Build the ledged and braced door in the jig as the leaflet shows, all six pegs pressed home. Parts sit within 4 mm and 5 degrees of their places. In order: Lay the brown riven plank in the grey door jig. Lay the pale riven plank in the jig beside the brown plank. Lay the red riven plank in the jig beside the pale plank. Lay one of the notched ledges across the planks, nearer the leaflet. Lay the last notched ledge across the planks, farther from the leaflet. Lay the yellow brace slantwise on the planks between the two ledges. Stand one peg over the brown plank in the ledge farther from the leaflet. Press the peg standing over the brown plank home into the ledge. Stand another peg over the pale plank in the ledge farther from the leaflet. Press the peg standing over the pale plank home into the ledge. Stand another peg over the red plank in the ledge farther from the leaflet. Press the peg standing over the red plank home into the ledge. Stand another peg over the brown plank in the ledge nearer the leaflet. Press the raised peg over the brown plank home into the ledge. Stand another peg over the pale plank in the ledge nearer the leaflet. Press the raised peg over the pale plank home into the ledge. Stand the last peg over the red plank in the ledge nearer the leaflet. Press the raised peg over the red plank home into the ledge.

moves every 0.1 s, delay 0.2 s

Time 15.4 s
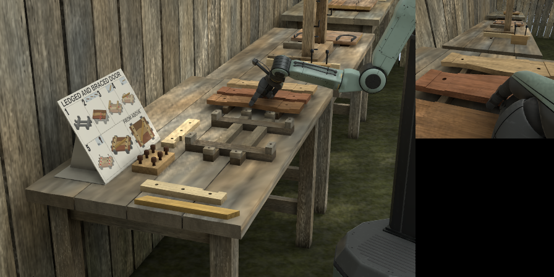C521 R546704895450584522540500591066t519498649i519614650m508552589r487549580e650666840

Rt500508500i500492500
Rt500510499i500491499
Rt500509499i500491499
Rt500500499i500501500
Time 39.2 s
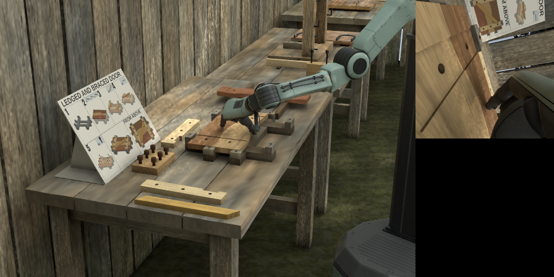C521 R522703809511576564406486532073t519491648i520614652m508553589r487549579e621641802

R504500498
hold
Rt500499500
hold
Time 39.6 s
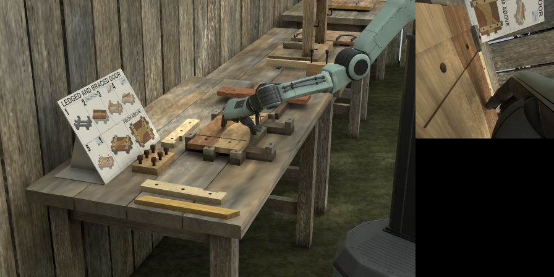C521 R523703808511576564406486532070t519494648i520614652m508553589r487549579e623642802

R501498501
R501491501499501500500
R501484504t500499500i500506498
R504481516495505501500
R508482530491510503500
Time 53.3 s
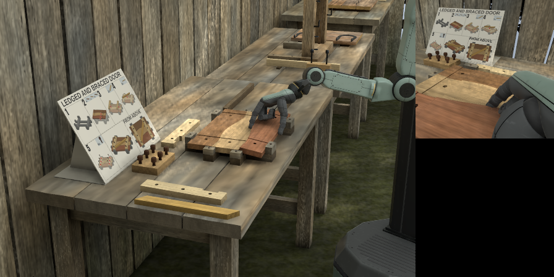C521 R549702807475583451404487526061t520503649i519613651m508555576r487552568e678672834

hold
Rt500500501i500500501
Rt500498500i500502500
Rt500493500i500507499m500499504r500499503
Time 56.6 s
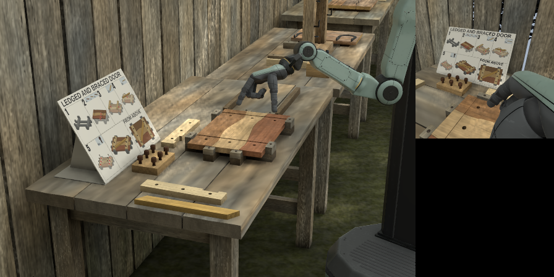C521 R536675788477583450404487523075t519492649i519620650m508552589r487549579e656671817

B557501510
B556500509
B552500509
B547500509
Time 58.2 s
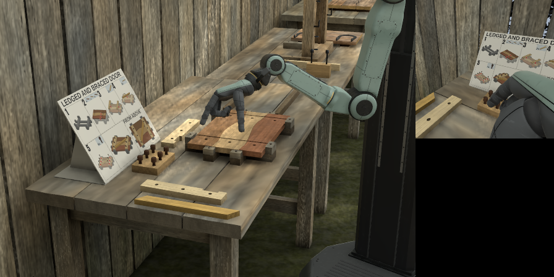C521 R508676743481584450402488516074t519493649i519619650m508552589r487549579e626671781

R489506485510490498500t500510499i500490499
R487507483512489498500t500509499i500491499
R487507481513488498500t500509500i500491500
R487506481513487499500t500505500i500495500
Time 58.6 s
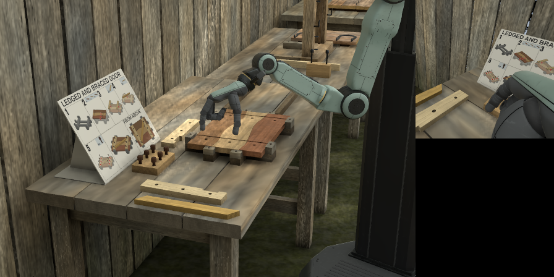C521 R504679737490591461401489500054t520505649i519605650m508552589r487549579e616669778

R488506481513487500500t500505500i500495500
R488507481513487501500t500504500
R488507480513486502500t500504500
R489508480513487503500t500506500i501494500
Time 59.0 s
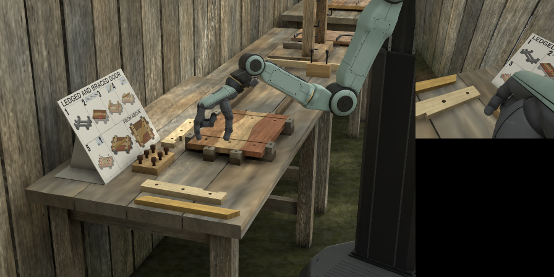C521 R499682730496598479403491478044t520512649i519598650m508552589r487549579e605665773

R489508481513487504500t500501500i500500501
R490507482513487504500t500501500i500501500
R490507482512487505500t500499500
R490508481511487506500
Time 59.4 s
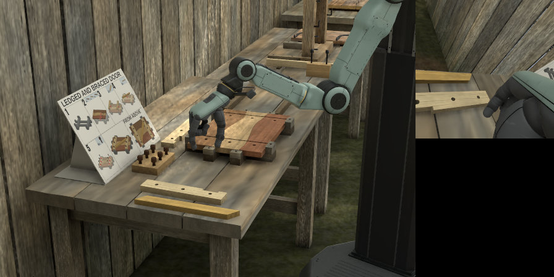C521 R494686722494600499410494456040t520515649i520596650m508552589r487549579e598661767

R490509482511487506500
R490508483511487507500
R491508483511487507500
R491508482510486508500
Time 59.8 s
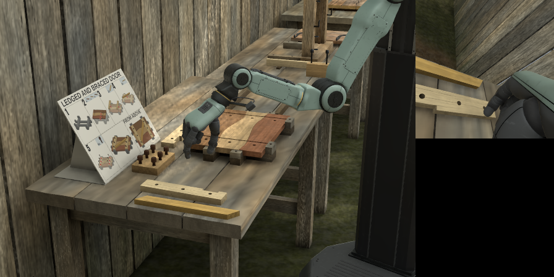C521 R489690714483598514422495438041t520515649i520597650m508552589r487549579e595658762

R491509482509486509500
R492509483509487509500
R492509484509487509500
R492511484508487510500
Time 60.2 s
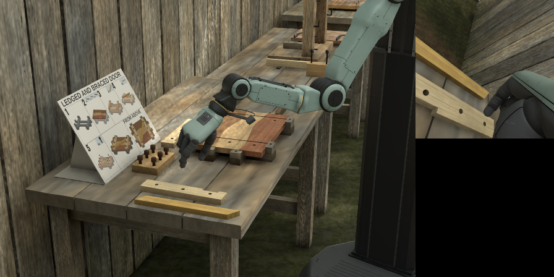C521 R484693707467591524437497422041t520515649i520597650m508552589r487549579e594656758

R492513484507486510500
R493515486507487510500
R493517488506489509500
R496518491503492507500
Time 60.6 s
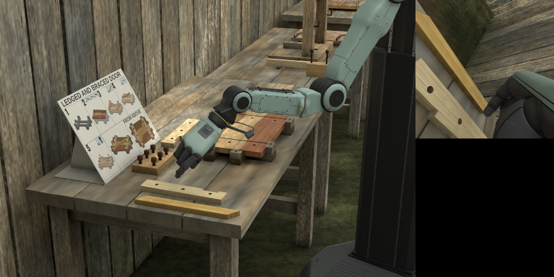C521 R479699699447581526456500410041t520515649i520597650m508552589r487549579e594655755

R498517495501495504500
R499511498501497502500
hold
hold
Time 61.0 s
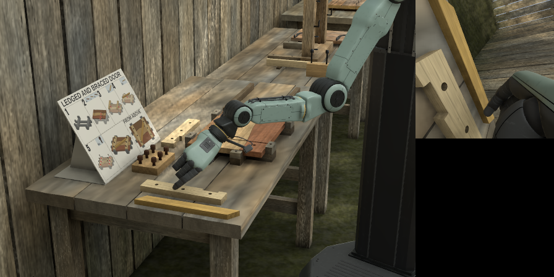C521 R478705697441577524463500407041t520515649i520597650m508552589r487549579e594655755

hold
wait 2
R501505501
R501510502
R501511501
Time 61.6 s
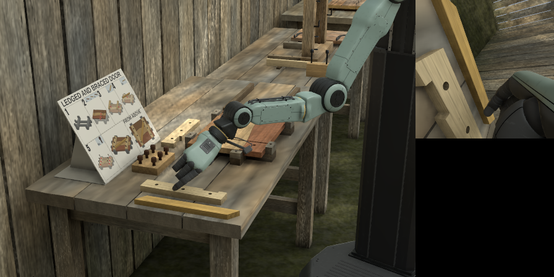C521 R478705697441577524463500407041t520515649i520597650m508552589r487549579e594656755

R500509500
R500508500
R500507500t500502500i500498500
R500504500t500505500i500495500
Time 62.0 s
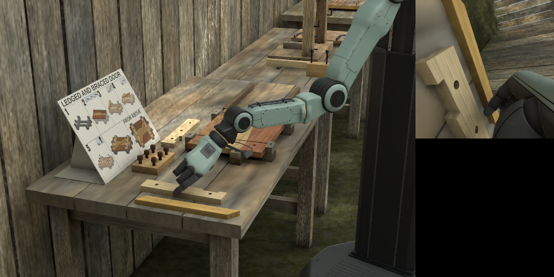C521 R478710697441577524463500407041t520515649i520597650m508552589r487549579e594656755

R500503500t500509500i500492500
Rt500511500i500490500
Rt500511500i500489500
Rt500501500i500497500
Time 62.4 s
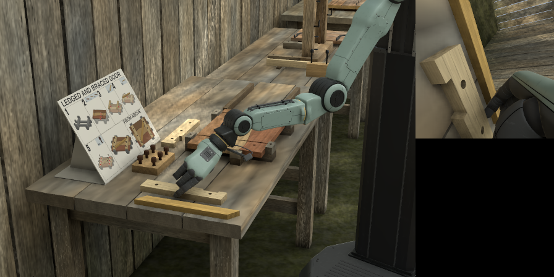C521 R478712697441577524463500407029t520523649i520589650m508552589r487549579e594655755

Rt501510498i502488498m500500497r500500498
Rt502520495i503479495m500500496r500500496
Rt502524494i503476494m500500496
Rt502527493i504474493m500500496r500500497
Rt502526494m500500496r500500497
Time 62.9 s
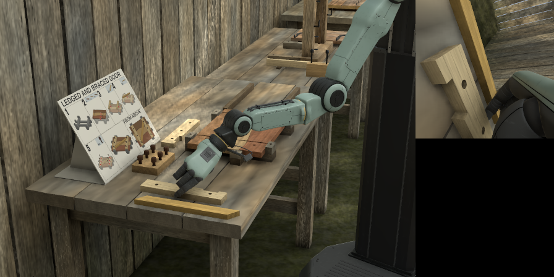C521 R478712697441577524463500407026t520524648i520587650m508552585r487549576e594655755

R501499500m500500496r500500497
R501499499m500500496r500501497
Ri503474493m500500496r500501497
hold
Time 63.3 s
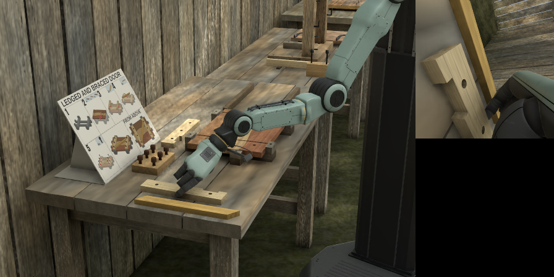C521 R478712697441577524463500407026t520524649i520587650m508552581r487549573e594655755

Rm500501497r500501497
hold
R500496501
R501490501m500501499r500501499
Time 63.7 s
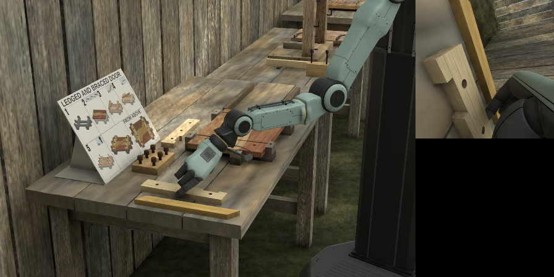C521 R478712697441577524463500407027t520524649i520587650m508553577r487550569e594655755

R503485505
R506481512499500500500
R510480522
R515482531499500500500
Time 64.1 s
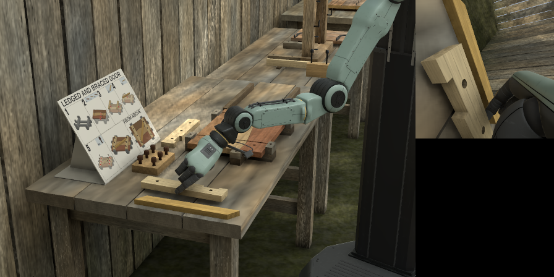C521 R479707699441577524463500407027t520524649i520587650m508554575r487551568e597657757

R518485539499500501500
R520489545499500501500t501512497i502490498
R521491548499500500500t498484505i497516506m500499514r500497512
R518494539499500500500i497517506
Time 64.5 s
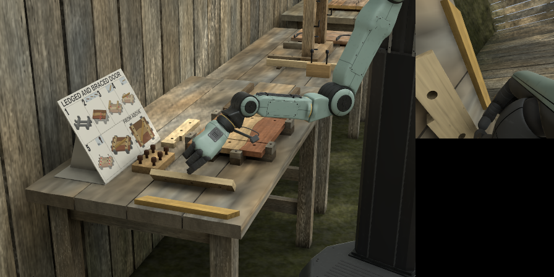C521 R487699716439577521464497407000t522548644i523564644m508554575r487551568e607665767

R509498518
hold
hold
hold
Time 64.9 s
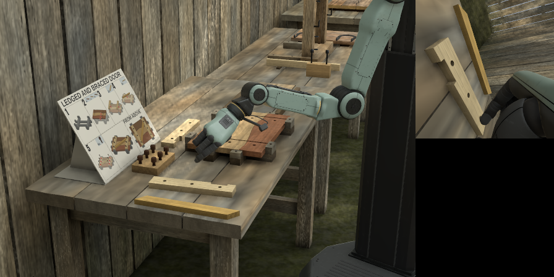C521 R492697726439577520464496407015t520532648i520580650m508553589r487548580e613668772

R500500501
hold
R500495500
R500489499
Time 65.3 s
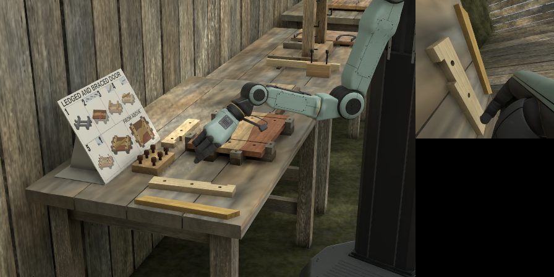C521 R491697726439577520464496407016t520531648i520581650m508553589r487548580e613667772

R497486492500499500500t500496500i499504500
R494487482501497500500t500493500i499507499
R491498472502496499500t500490500i499510499
R488512465502495499500t500489500i500511500
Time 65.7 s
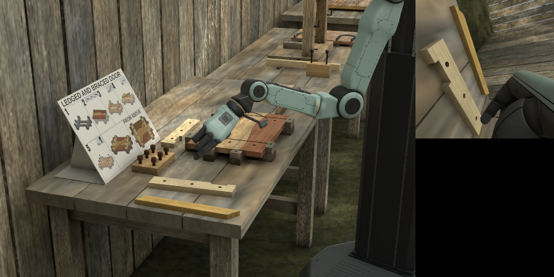C521 R490692724439577520465496406020t520529648i520583650m508553589r487548580e610666770

R488521467501495499500t500490500i500510500
R491524475501495499500
R495522484i500503500
R498517493
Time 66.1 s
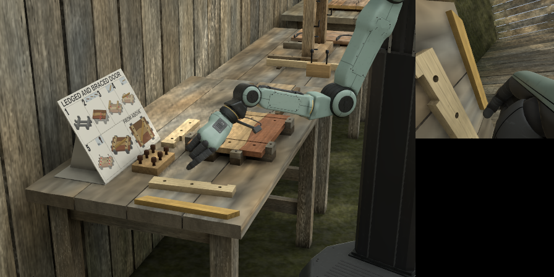C521 R485699708439577518472500404040t519516649i520596650m508553589r487548580e602662764

R500511498
R501505499
hold
hold
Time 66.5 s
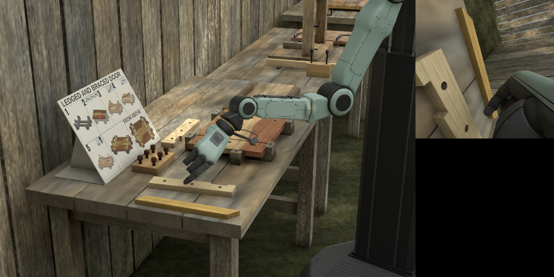C521 R485704706439577517473500404041t520515648i520598650m508553589r487548580e602662763

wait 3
R499500501
hold
hold
R500505500
